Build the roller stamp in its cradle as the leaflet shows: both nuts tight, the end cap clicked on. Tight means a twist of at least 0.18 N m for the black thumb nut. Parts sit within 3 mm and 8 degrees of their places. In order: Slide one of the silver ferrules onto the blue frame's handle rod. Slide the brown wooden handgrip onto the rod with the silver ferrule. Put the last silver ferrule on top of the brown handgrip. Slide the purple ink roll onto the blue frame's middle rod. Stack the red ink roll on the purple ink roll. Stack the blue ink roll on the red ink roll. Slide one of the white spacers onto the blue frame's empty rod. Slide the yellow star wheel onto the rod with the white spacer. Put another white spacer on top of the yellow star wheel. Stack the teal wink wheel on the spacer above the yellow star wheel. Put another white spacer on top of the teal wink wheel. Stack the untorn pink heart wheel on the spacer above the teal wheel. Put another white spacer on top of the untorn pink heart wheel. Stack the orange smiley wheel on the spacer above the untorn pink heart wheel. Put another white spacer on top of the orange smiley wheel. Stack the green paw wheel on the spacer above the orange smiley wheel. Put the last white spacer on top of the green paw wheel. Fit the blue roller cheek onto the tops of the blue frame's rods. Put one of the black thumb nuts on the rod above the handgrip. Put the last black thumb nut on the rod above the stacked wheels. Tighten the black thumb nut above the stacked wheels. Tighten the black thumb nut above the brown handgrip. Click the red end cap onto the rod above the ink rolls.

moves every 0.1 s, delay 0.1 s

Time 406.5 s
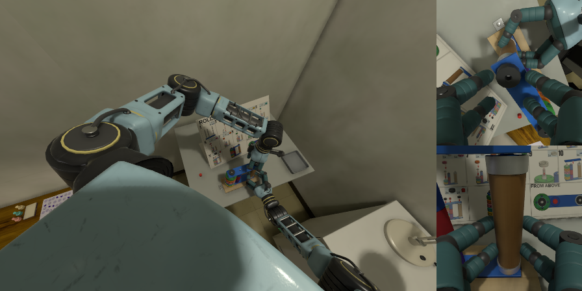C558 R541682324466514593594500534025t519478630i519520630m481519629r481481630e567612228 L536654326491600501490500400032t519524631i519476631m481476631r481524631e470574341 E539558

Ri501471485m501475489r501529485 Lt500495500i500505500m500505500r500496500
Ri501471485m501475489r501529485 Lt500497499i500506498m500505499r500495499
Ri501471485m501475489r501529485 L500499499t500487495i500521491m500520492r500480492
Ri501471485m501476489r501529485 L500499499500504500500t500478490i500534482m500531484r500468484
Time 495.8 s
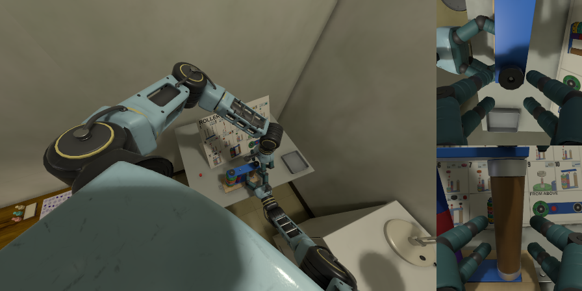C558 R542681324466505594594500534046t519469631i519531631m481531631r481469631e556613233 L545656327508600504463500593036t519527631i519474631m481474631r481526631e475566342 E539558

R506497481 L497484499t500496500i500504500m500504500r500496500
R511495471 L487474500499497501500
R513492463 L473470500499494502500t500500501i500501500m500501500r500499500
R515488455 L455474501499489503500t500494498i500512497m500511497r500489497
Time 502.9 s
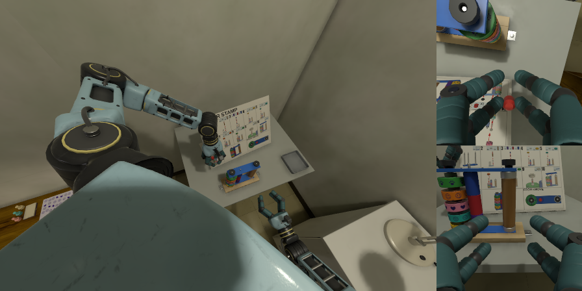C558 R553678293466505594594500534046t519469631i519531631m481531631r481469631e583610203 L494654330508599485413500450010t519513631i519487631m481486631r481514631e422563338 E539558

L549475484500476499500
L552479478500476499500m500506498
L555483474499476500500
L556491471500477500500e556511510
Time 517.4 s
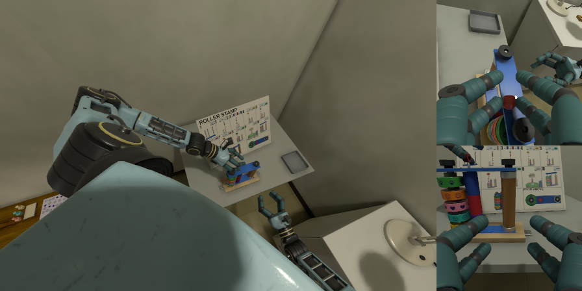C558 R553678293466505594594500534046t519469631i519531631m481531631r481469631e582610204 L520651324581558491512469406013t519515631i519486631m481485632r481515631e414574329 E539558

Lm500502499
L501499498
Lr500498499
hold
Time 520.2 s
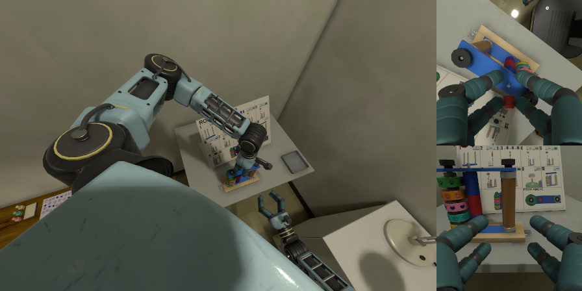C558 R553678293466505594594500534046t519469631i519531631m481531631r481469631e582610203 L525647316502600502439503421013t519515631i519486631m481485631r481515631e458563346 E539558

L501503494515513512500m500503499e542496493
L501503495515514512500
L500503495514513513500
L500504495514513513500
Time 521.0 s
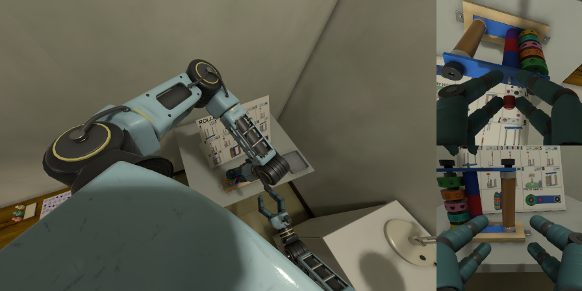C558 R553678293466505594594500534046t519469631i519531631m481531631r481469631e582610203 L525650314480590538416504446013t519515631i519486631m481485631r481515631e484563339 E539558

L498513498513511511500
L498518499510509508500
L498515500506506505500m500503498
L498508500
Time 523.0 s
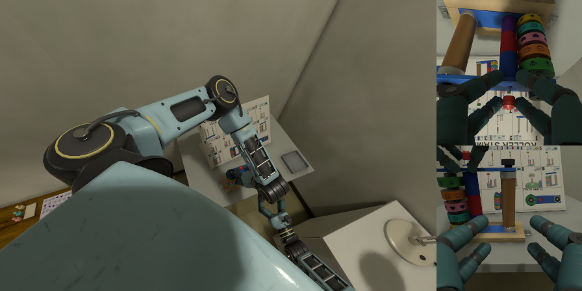C558 R553678293466505594594500534046t519469631i519531631m481531631r481469631e582610204 L524656314475580555409500459013t519515631i519486631m481485632r481514631e495569331 E539558

L499503500
L498504500m500504498
L499504500r500497499
L499504500
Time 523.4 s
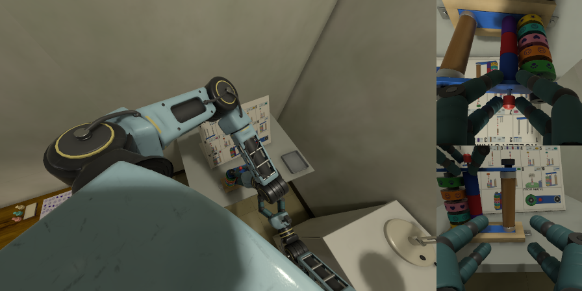C558 R553678293466505594594500534046t519469631i519531631m481531631r481469631e582610203 L524657315475580555409500459013t519515631i519486631m481485631r481514631e495569331 E539558

L499503500
hold
Lm500503499
hold
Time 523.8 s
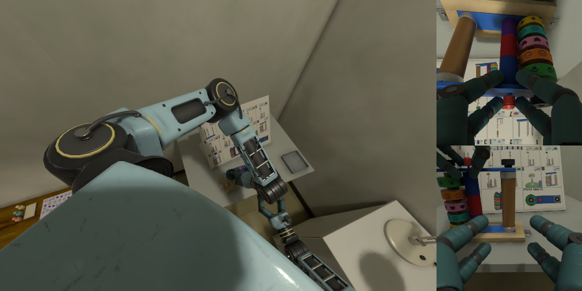C558 R553678293466505594594500534046t519469631i519531631m481531631r481469631e582610203 L524658315475580555409500459013t519515631i519486631m481486631r481515631e495570330 E539558

hold
Lt500503500i500496500m500499499r500501498
Lm500498499
Lr500502498
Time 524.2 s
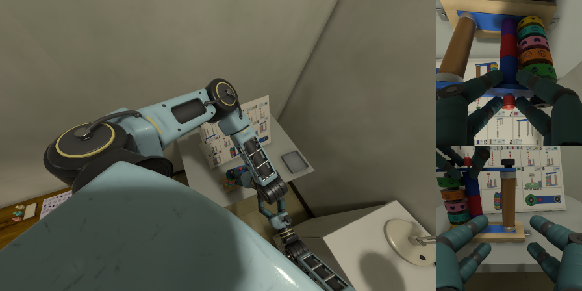C558 R553678293466505594594500534046t519469631i519531631m481531631r481469631e582610204 L524658315475580555409500459016t519516631i519484631m481485631r481515631e495570330 E539558

Lm500498500
L500497498m500498501r500502501
L501493496e504494499
L502489495498497498500
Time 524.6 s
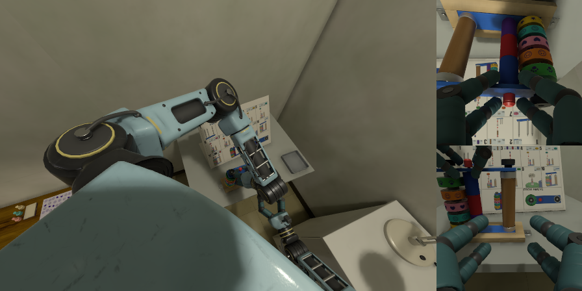C558 R553678293466505594594500534046t519469631i519531631m481531631r481469631e582610203 L524658315475580555409500459020t519518631i519482631m481483630r481517630e495570330 E539558

L502486496494491496500
L502486498490485494500t500495500i500505500m500504500r500496500
L502487501488482492500m500505500
L501490503487482491500t500495500r500496500
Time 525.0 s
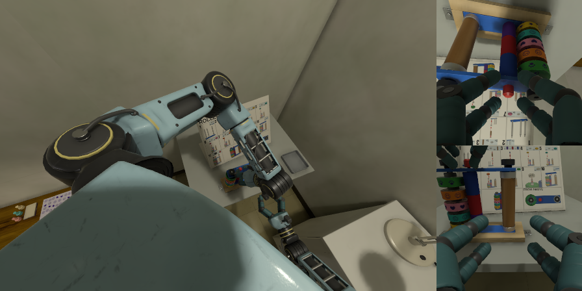C558 R553678293466505594594500534046t519469631i519531631m481531631r481469631e582610204 L525653313473585546414501449016t519516631i519484631m481484631r481516631e493567333 E539558

L501493504488482490500t500495500i500505500m500505500r500496500
L501495504489482489500t500495500i500505500m500505500r500496500
L500495504489482488500t500495500m500505500r500496500
L499496505489482488500t500495500i500505500m500505500r500496500
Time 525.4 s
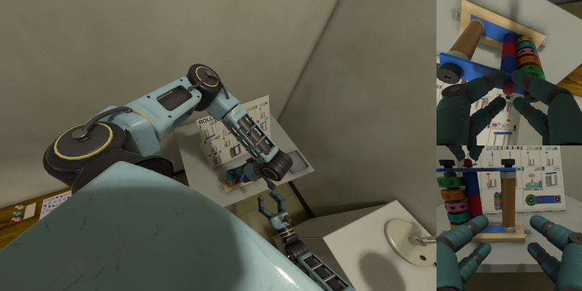C558 R553678293466505594594500534046t519469631i519531631m481531631r481469631e582610203 L526651314476593527427502431004t519509631i519489631m481489631r481512631e484566338 E539558

L499496505489482488500t500495500i500505500m500505500r500496500
L499496505490482488500m500505500r500496500e470498510
L499496505491482488500i500504500r500496500e469497509
L499497505492482487500i500502499m500501500r500498500
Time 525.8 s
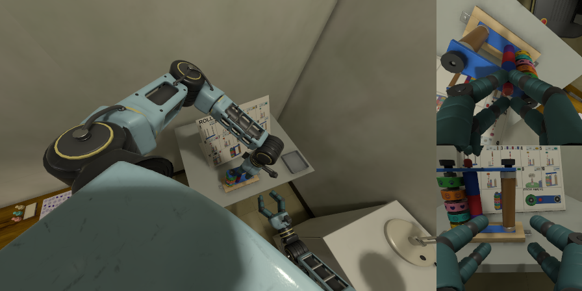C558 R553678293466505594594500534046t519469631i519531631m481531631r481469631e582610203 L526650315486598511444501417000t519506632i519492632m481494631r481508631e473566343 E539558

L498499504493481487500t500495498i500507497m500506497r500495498
L498501504494481487500m500506497
L498502504494481487500
L498502503495485489500
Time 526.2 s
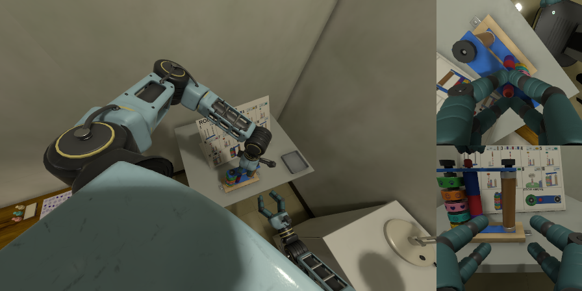C558 R553678293466505594594500534046t519469631i519531631m481531631r481469631e582610204 L526650317500600501464501407000t519505632i519493632m481495631r481507631e463566345 E539558

L498501501497491493500
L499500500
hold
Lt500496498
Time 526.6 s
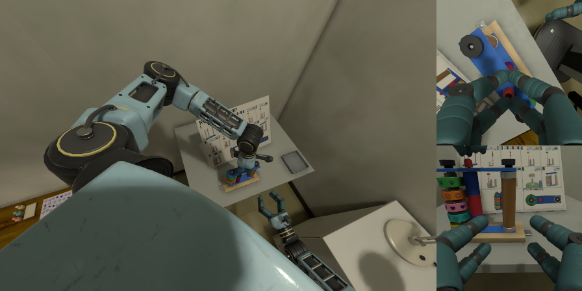C558 R553678293466505594594500534046t519469631i519531631m481531631r481469631e582610203 L526651318508600498475500403000t519505632i519493632m481495631r481507631e456567345 E539558

Lt500497498i500506497
hold
Lr500496498
L500501499i500505498m500504498
L501502500
L501504500
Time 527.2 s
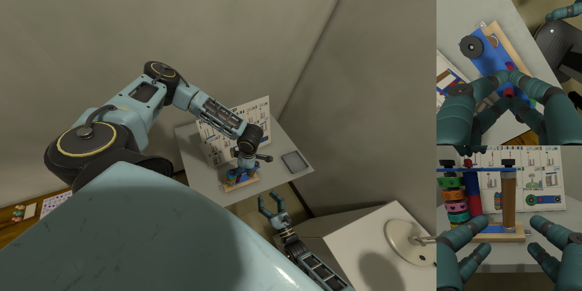C558 R553678293466505594594500534046t519469631i519531631m481531631r481469631e582610204 L526651318508600498474500403000t519505631i519493631m481495631r481508631e456567345 E539558

L500505500
L499505499t500497499
L499505499
L499506499i500504497
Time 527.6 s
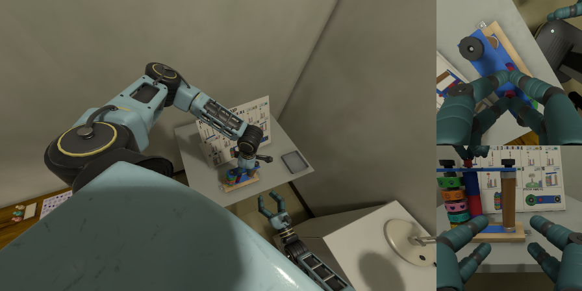C558 R553678293466505594594500534046t519469631i519531631m481531631r481469631e582610204 L527652318508600498474500403000t519505631i519493631m481495631r481507631e456568345 E539558

L499507499t500497498r500497498
L499507499i500504498
L499507499r500497499
hold
Lt500498499
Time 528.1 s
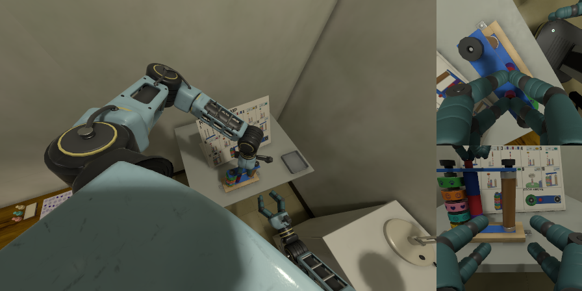C558 R553678293466505594594500534046t519469631i519531631m481531631r481469631e582610204 L527653318508600498474500403000t519505630i519492631m481495630r481508630e457568345 E539558

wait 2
L499508499i500504498
hold
L499509499
L499508499
L499505499
L499501499t500498499
L498498499
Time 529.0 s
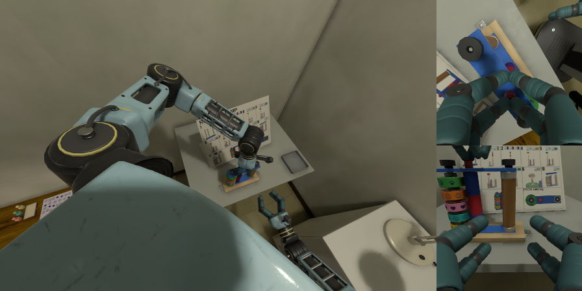C558 R553678294466505594594500534046t519469631i519531631m481531631r481469631e582610204 L527653318507600498474500403000t519505631i519493630m481495630r481508630e458569345 E539558

L498496498i500503498m500503499
L498496498t500503500i500499500m500499500r500501500
L499496498t500511501i500491501m500491501r500507501
Lt500516501i500486501m500486501r500512501
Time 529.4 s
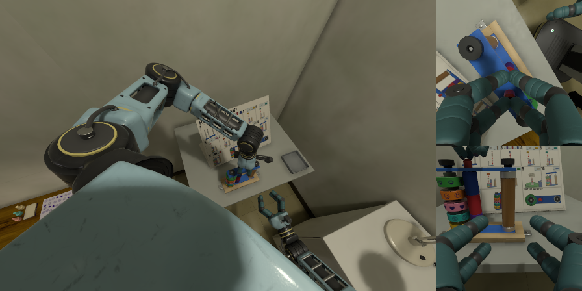C558 R553678293466505594594500534046t519469631i519531631m481531631r481469631e582610203 L526652318508600498474500403000t519506630i519492630m481494630r481508630e456568345 E539558

hold
Lt500506500i500493500r500507500
hold
Lr500501500
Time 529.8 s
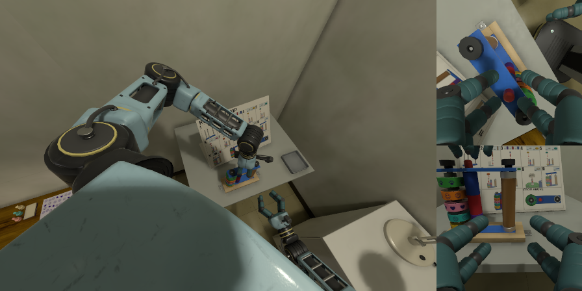C558 R553678293466505594594500534046t519469631i519531631m481531631r481469631e582610204 L526651318508600498474500403025t519521631i519480631m481482631r481519631e456568345 E539558

L499501499t500499500
L499504499i500501500
L499508499
L499510499e504501500
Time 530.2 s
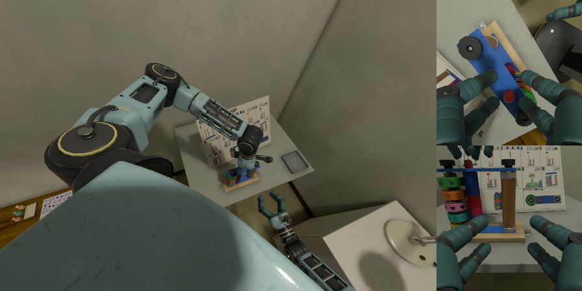C558 R553678293466505594594500534046t519469631i519531631m481531631r481469631e582610204 L526652318508600498475500403024t519520631i519480631m481481631r481520631e456568345 E539558

L500510499t500499500i500501500r500499500
L500507500
hold
hold
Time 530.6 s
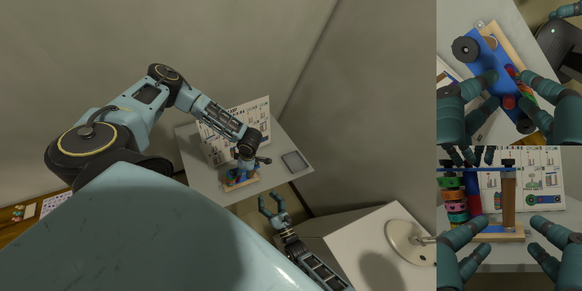C558 R553678293466505594594500534046t519469631i519531631m481531631r481469631e582610203 L526655318508600498474500403022t519519631i519481631m481481631r481519631e457569345 E539558

L499500499
Lt500496499i500504499m500505499r500495499
Lt500487495i500518493m500519493r500481493
Lt500478490i500532484m500533483r500468483
Lt500476487i500535478m500536477r500465477
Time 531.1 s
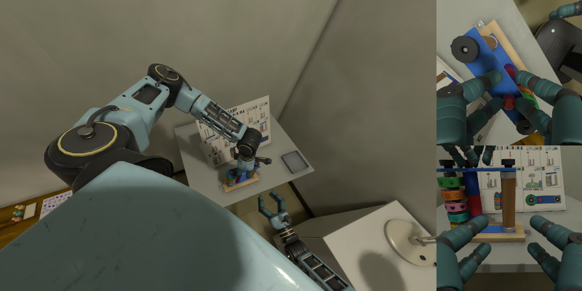C558 R553678293466505594594500534046t519469631i519531631m481531631r481469631e582610203 L526655318508600498474500403006t519511629i519490628m481486630r481513630e457569345 E539558

Lt500488494i500519489m500529483r500471483
Lt500509505i500488506m500497502r500503502
Li500487506
L500498499t500509504m500497502r500503502
L500497499t500504501m500498501
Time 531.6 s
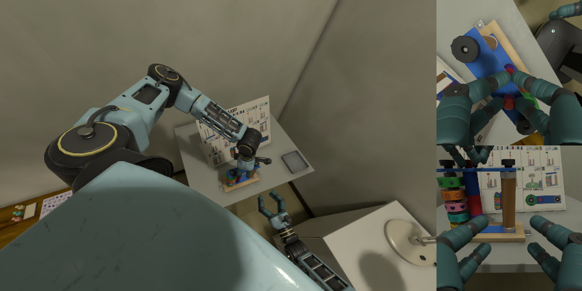C558 R553678293466505594594500534046t519469631i519531631m481531631r481469631e582610203 L526655318508600498474500403005t519512630i519491629m481485631r481515631e457569345 E539558

hold
L499497499i500499500m500500499r500499500
Lm500501499
Lt500499500i500501500
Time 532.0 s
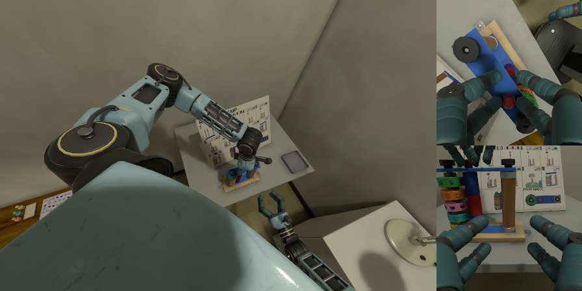C558 R553678293466505594594500534046t519469631i519531631m481531631r481469631e582610203 L526655318508600498474500403016t519516631i519484631m481484632r481516632e457568345 E539558

hold
hold
L499502499
L499504499i500501500m500501500r500498499
Lt500496499i500506498m500506498r500492497
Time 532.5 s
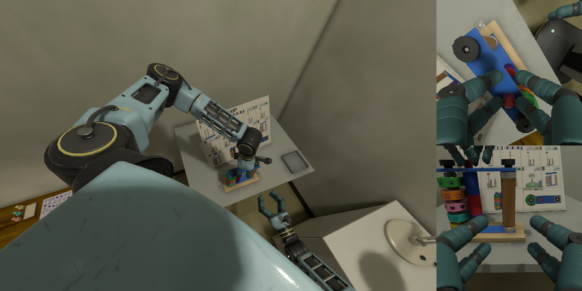C558 R553678293466505594594500534046t519469631i519531631m481531631r481469631e582610203 L526655318508600498474500403014t519515631i519485631m481484631r481515632e457568345 E539558

Lt500492497i500512495m500512495r500486494
Lt500489496i500516493m500517493r500482493
L500500500t500502501i500497501m500501500r500500501
Lm500501501r500501501
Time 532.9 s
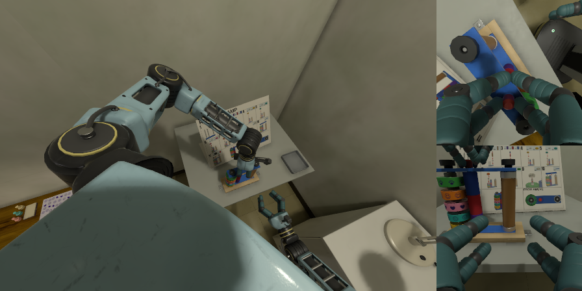C558 R553678293466505594594500534046t519469631i519531631m481531631r481469631e582610203 L526655318508600498474500403000t519508629i519495627m481486630r481513631e457569345 E539558

hold
hold
L500499499i500498501m500502500
L499498499m500502500
L499497499
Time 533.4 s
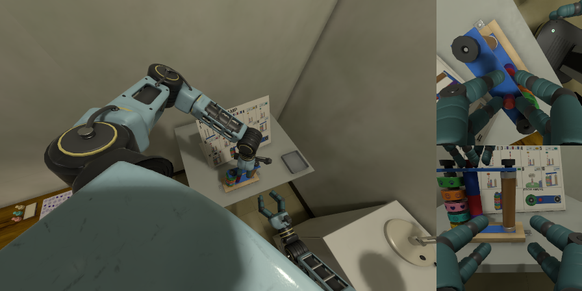C558 R553678293466505594594500534046t519469631i519531631m481531631r481469631e582610203 L526655318508600498475500403010t519513631i519487631m481485632r481515632e457569345 E539558

Lm500503499
Lr500498499
L500499499
Lm500504499r500497499
hold
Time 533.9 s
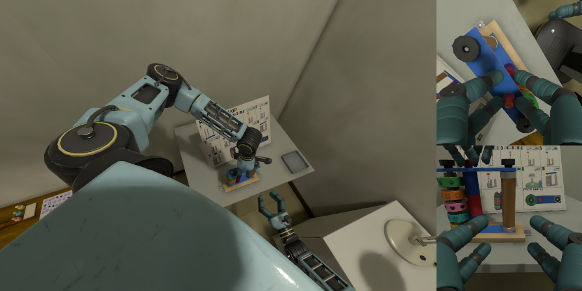C558 R553678293466505594594500534046t519469631i519531631m481531631r481469631e582610203 L526655318508600498474500403011t519513631i519486631m481485632r481515632e457568345 E539558

Lm500504498r500497498
hold
Lr500496498
L500498499
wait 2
Lm500504498r500495499
hold
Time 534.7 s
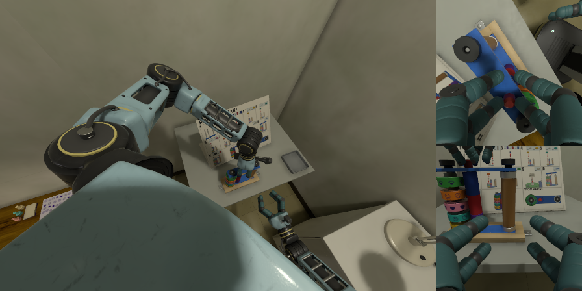C558 R553678293466505594594500534046t519469631i519531631m481531631r481469631e582610203 L527654318508600498474500403011t519513631i519486631m481486631r481515631e457568345 E539558

hold
Lt500506500i500494500m500498499r500501499
Lm500497499r500502499
Li500495500m500497499r500503499
Lm500497500
L499496499r500503500
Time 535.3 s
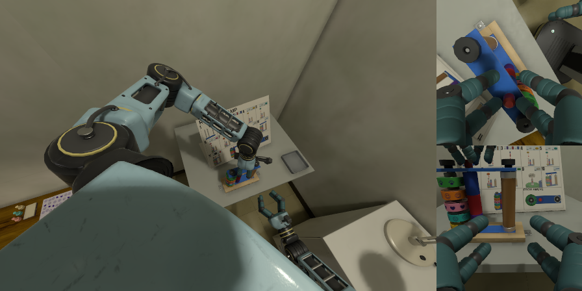C558 R553678293466505594594500534046t519469631i519531631m481531631r481469631e582610203 L527654318508600498474500403022t519519631i519481631m481483630r481517630e457568345 E539558

L499490499m500498501r500502501
L499484499
L499482499
L499485499
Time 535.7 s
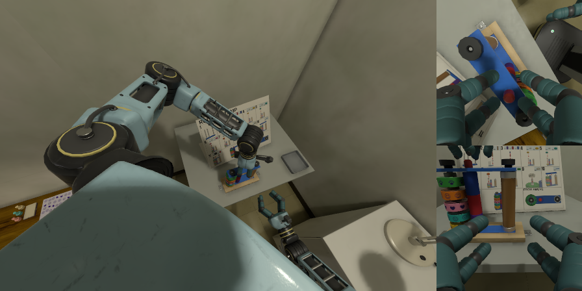C558 R553678293466505594594500534046t519469631i519531631m481531631r481469631e582610203 L526651317508600498474500403022t519519631i519481631m481481631r481519631e457567345 E539558

L500491499
hold
hold
hold
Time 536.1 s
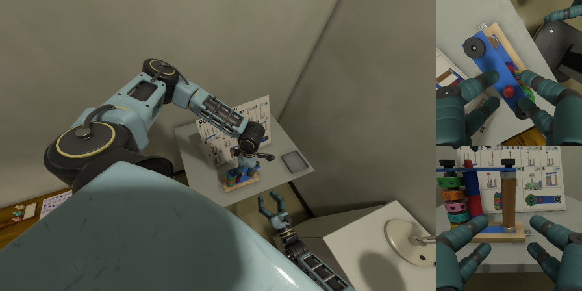C558 R553678293466505594594500534046t519469631i519531631m481531631r481469631e582610203 L527648317508600498474500403022t519519631i519481631m481481631r481519631e456566345 E539558

L498489500500498498500t500506500i500494500m500494500r500506500
L497476501500496497500t500514500i500486500m500486500r500514500
L498462501
L499454500500499500500e493479503
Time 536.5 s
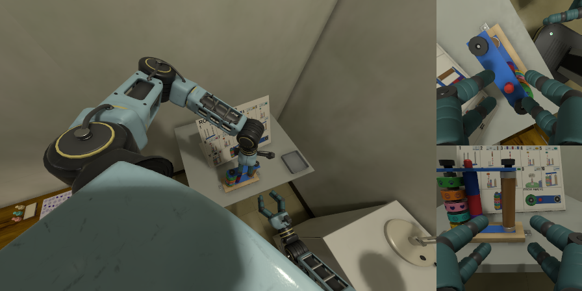C558 R553678293466505594594500534046t519469631i519531631m481531631r481469631e582610203 L526643318511599498477500403038t519528631i519473631m481473631r481527632e454565346 E539558

L500457499500502502500e498479503
L501465498500503503500e503483502
L501479497e504490501
L501489498
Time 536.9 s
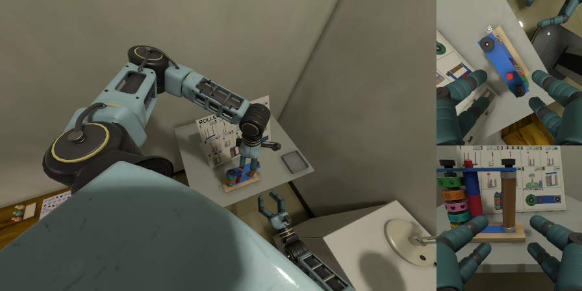C558 R553678293466505594594500534046t519469631i519531631m481531631r481469631e582610203 L526629318509600498476500403050t519533631i519467631m481467631r481533631e452558347 E539558

hold
hold
L499500499
hold
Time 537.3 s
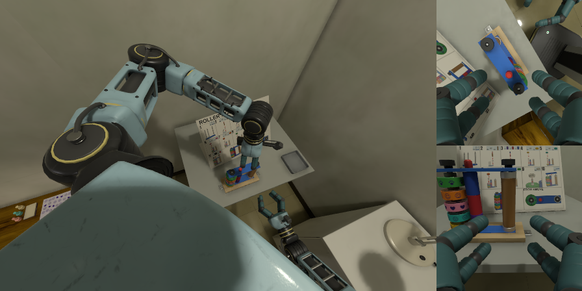C558 R553678293466505594594500534046t519469631i519531631m481531631r481469631e582610203 L527628318508600498475500403050t519533631i519467631m481467631r481533631e453557347 E539558

hold
hold
L499500499
hold
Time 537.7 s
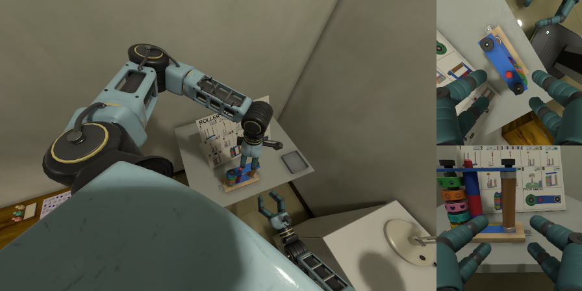C558 R553678293466505594594500534046t519469631i519531631m481531631r481469631e582610204 L527628318508600498475500403050t519533631i519467631m481467631r481533631e453557347 E539558

hold
hold
hold
hold
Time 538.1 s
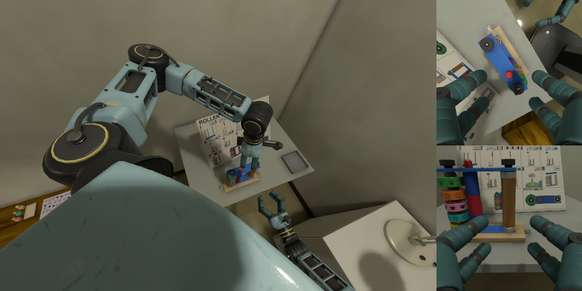C558 R553678293466505594594500534046t519469631i519531631m481531631r481469631e582610204 L527628317508600498475500403050t519533631i519467631m481467631r481533631e453557347 E539558

done
